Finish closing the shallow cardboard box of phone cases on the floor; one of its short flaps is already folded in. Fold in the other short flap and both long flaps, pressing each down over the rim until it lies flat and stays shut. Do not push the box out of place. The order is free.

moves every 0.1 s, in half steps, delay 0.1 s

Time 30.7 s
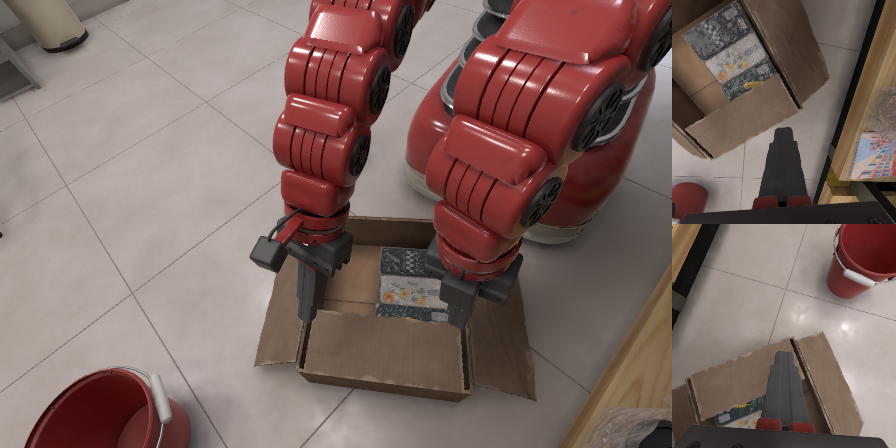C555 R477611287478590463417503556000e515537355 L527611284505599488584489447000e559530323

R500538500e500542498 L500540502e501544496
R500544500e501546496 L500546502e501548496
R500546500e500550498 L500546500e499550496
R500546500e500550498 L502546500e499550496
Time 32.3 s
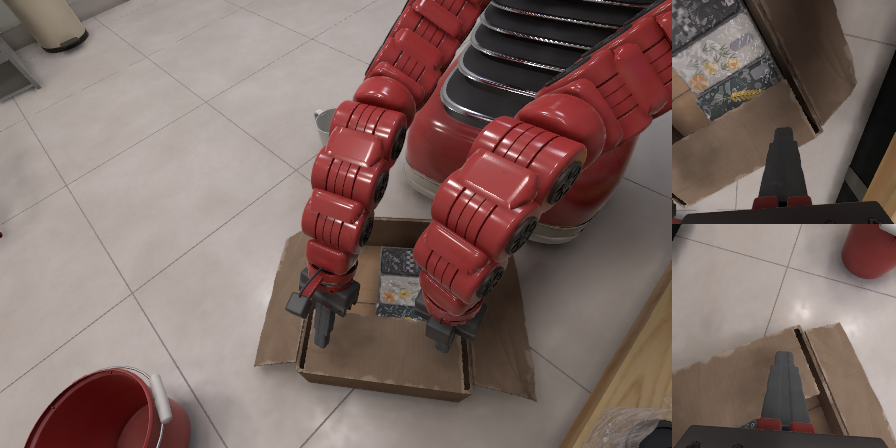C555 R477642286478590463417503556000e515570355 L527643284505599488584489447000e559562323

L500508500
hold
R500500502
hold
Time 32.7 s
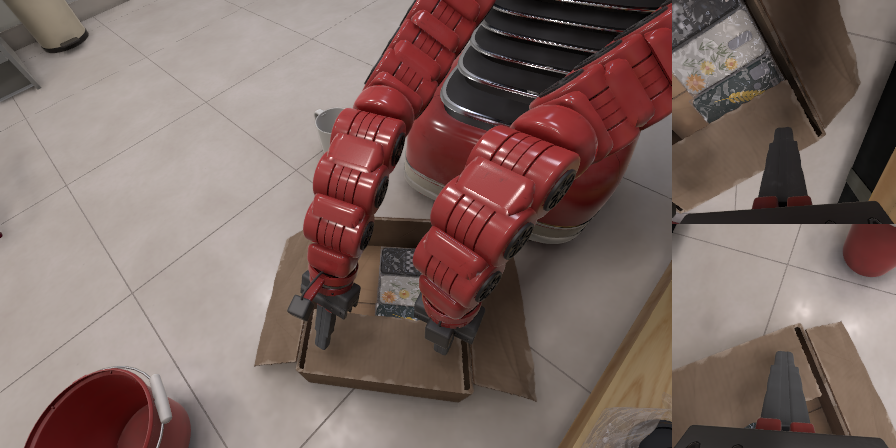C555 R477644287478590463417503556000e514572356 L526644283505599488584489447000e559565324

L502500502
hold
R505498507 L503504507500500502500
R515500531504500499500 L507516519501498508500
R524506551506498499500 L511528530502496514500
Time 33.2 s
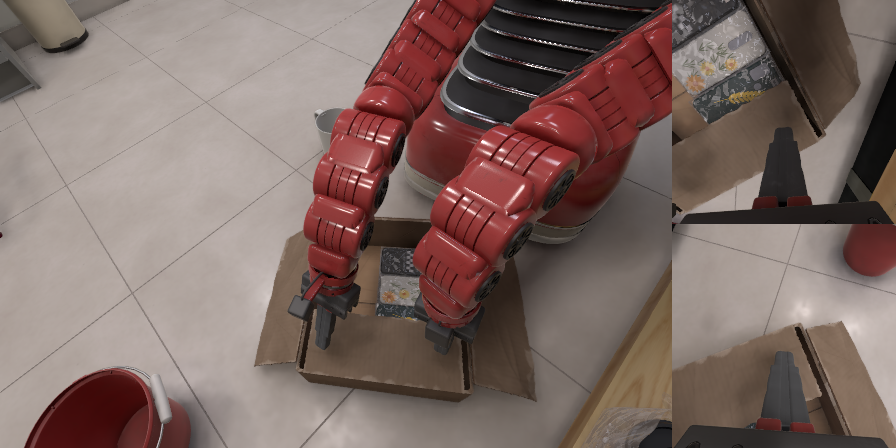C555 R478644287478590463417503556000e514573357 L527645284505599488584489447000e560566325

R525518555506498501500 L511536528503494519500
R523532544506498501500 L510538522503494519500
R516536527 L509532510
R508536515 L503526505
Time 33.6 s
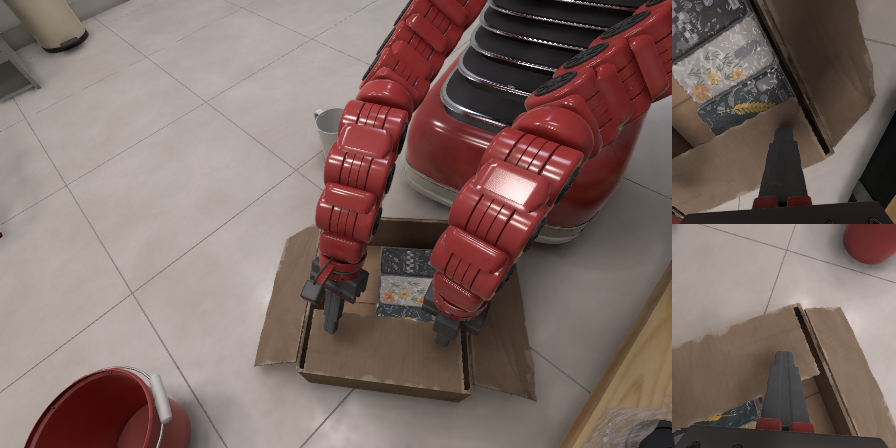C555 R481647295478591466417501555000e514577365 L528651288496599490586499450000e563572333

R503530507
R500526502 L499518504
R495516495 L496518501
R489516492 L490518496
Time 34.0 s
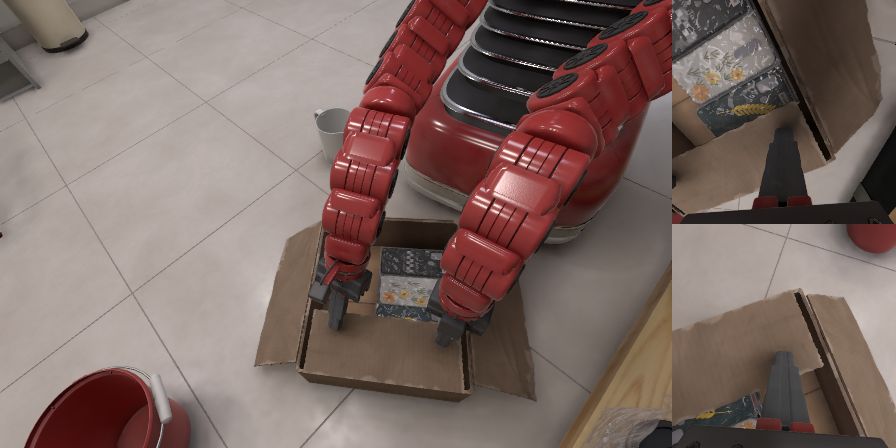C555 R482650296478592466417500555000e515579364 L528651288494599489587500450000e563572333

R484516487 L483516493
R482516487 L481516491
R482516489 L481516491
R485516493 L485516493
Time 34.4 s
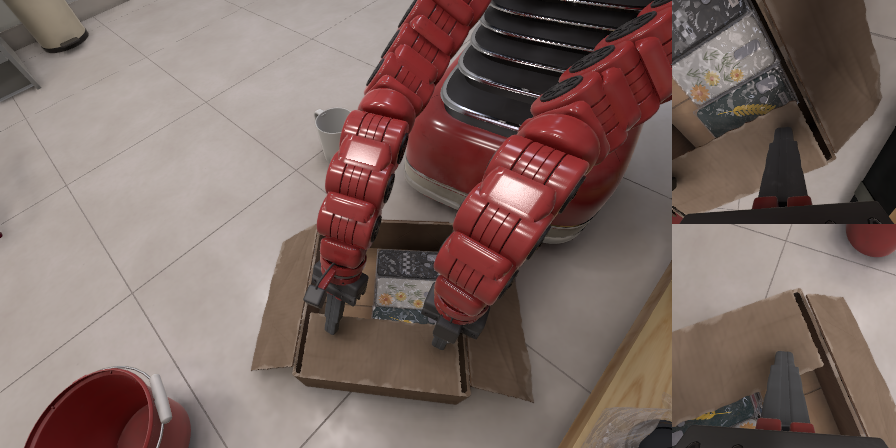C555 R479651294478591466417500555000e515577361 L526651287495599489587499450000e563571328

hold
L494516499
hold
hold
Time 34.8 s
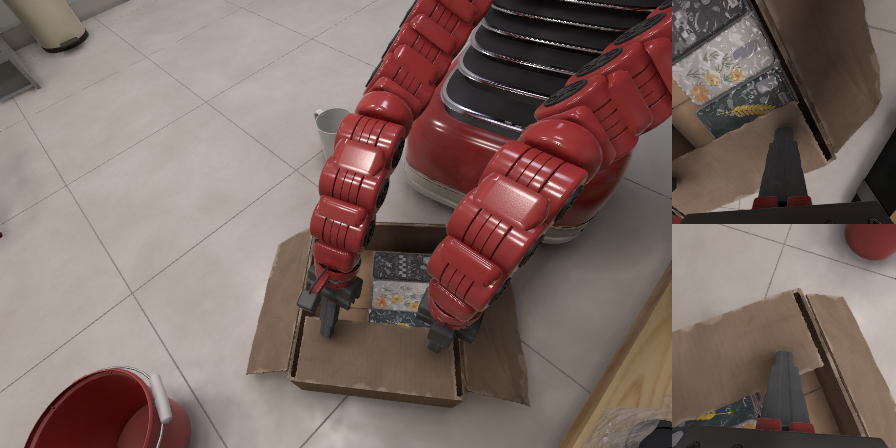C555 R478651293478591466417500555000e514576360 L525651286495599490587499450000e563570326

R496492510502506490500
R494466521503510480500
R489442553505516472500
R487422579505516468500
R482428608506518466500
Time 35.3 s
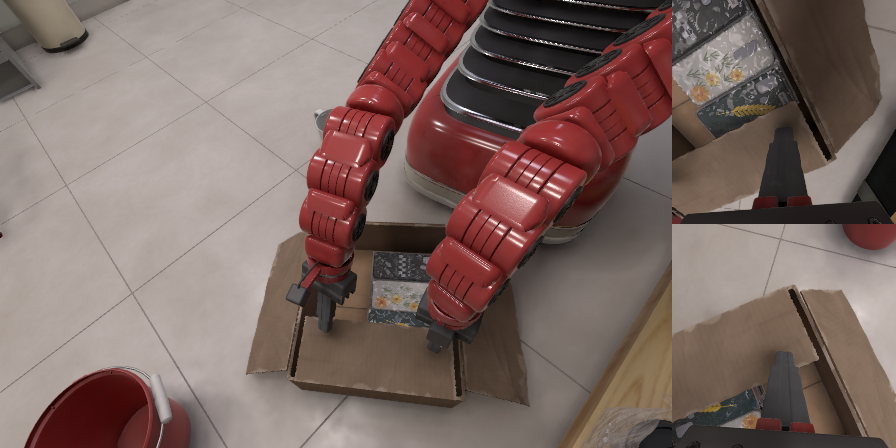C555 R477645297485594468420508560000e507574365 L525651286495599490587499450000e563570326

R481440625506516465500
R477458636504516466500
R477472638504516466500
R476488640502516466500
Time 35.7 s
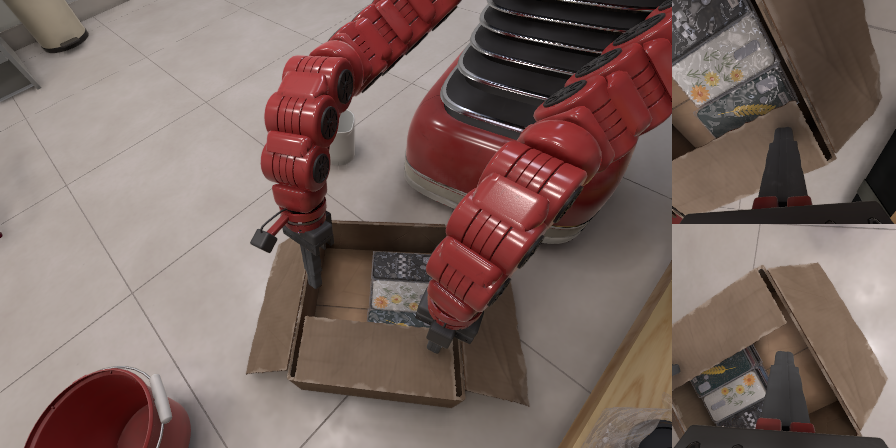C555 R474636317499596471429520568000e495572383 L525651286495599490587500450000e563570326

R476504642502518464500
R478520640500518465500
R481534637497516467500e469512608
R483554627499516471500e482520592
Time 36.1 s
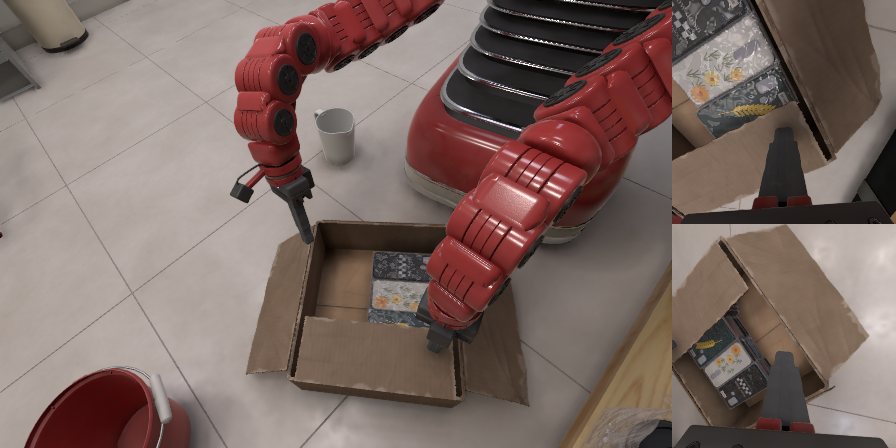C555 R470637339514595471441532574000e488573402 L525651286495599490587500450000e563570326

R485572615500514476500
R488596597504512478500
R489610577505506483500
R493612554507502485500
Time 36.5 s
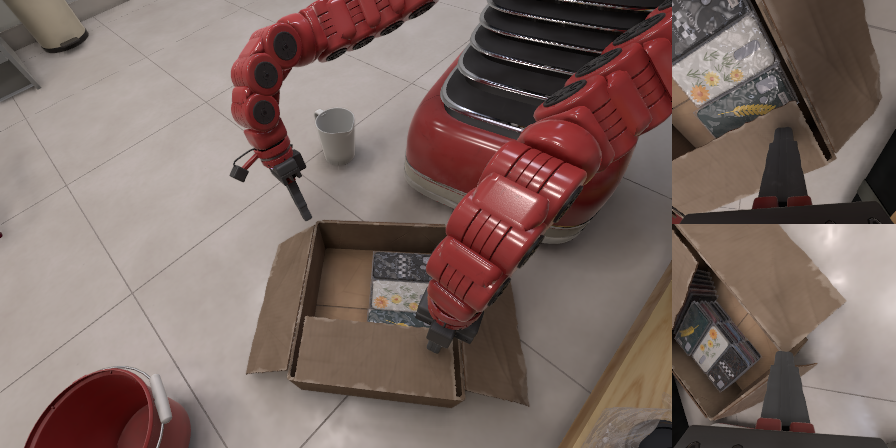C555 R467649357525592469452540578000e486578410 L525651286495599490587499450000e563570326

R496604536508500487500e485526443
R497594520510498490500e477512423
R513586508512498490500e470502414
R529574497514498488500e462486410 L498516502
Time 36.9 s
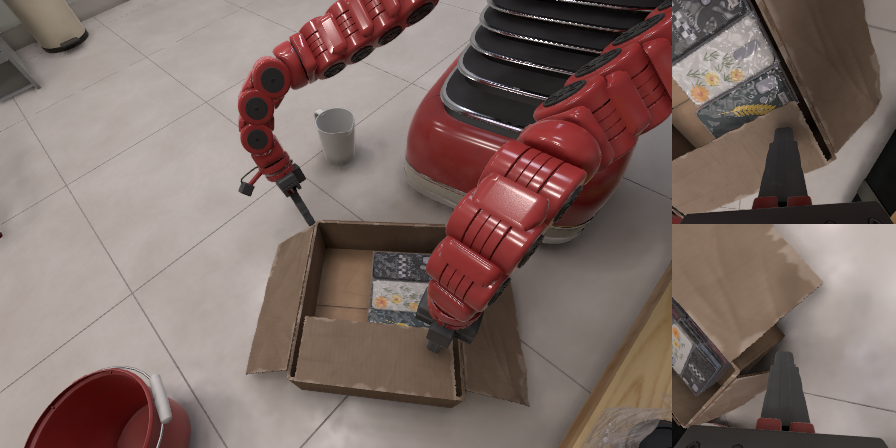C555 R466667363533590471456541580000e483581399 L524651286495599490587499450000e563570326

R543552487514498488500e467474421
R552530482514498488500e480480440
R549512484508498489500e496490465
R544506491504498490500
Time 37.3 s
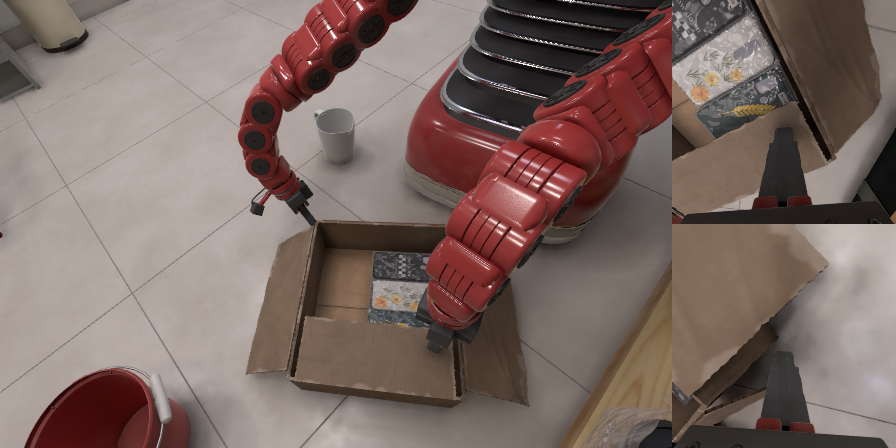C555 R473675361540589478459539582000e478579389 L524651286495599490587499450000e563570326

R531498509491492490500
R523490532482486489500 L500516500
R515470553474480485500
R513448565472474483500
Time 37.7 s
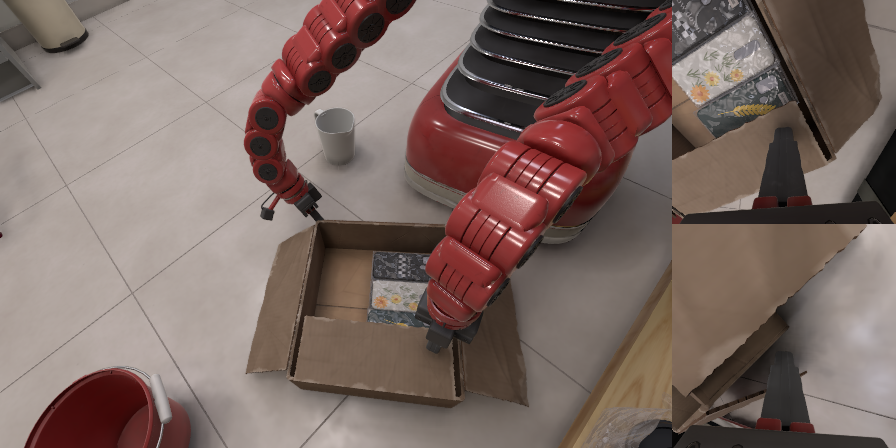C555 R478675363546586476457545578000e479581394 L524651286495599490587500450000e563570326

R514424563473470481500 L502516502
R509404552475470482500
R507392530478472488500e495484552
R504386511483474495500e503480543
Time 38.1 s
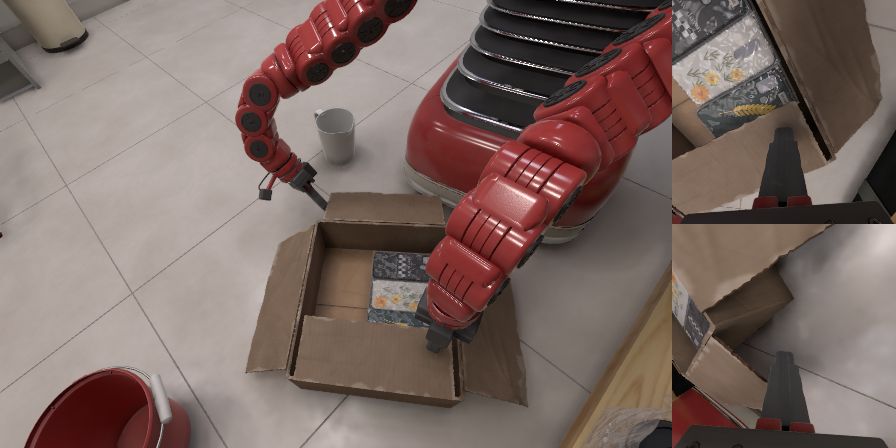C555 R479663372557577472451559564000e478581406 L524651286494599490587500450000e563570326

R501388482489476506500e512470526 Le503508496
R499394459496478513500e510460502 L502516500e502508498
R501408435502478514500e504448466 Le505506493
R502420415504478513500e499438425
